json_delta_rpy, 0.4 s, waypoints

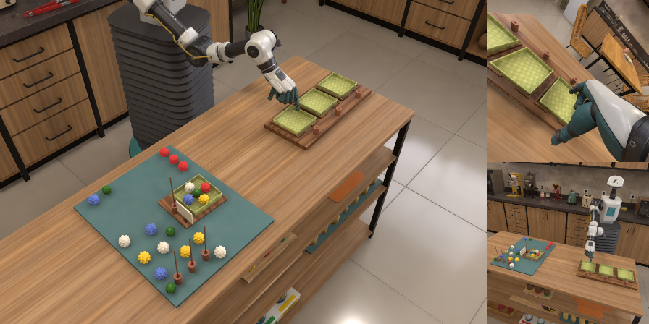R 693 -267 85, 0 0 -100, 99 -12 0, 68, tips 15 -9 124, 16 104 124, 6 45 78, -10 40 66, -21 39 59. Base. Camera 1173 -1496 1095, -33 63 -71, 89 46 0

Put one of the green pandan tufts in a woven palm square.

{"arm": {"position": {"x": -0.4, "y": 0.2, "z": 6.0}, "grip": 0.72, "thumb": {"thumb_x": 0.3, "thumb_y": 1.9, "thumb_z": -0.5}, "index": {"index_x": -0.9, "index_y": -0.7, "index_z": 0.1}, "middle": {"middle_x": 0.8, "middle_y": -1.3, "middle_z": -4.5}, "little": {"little_x": 0.5, "little_y": 0.0, "little_z": -0.2}}, "base": {"forward": 0.0, "left": -0.1, "turn_left": 0.0}}
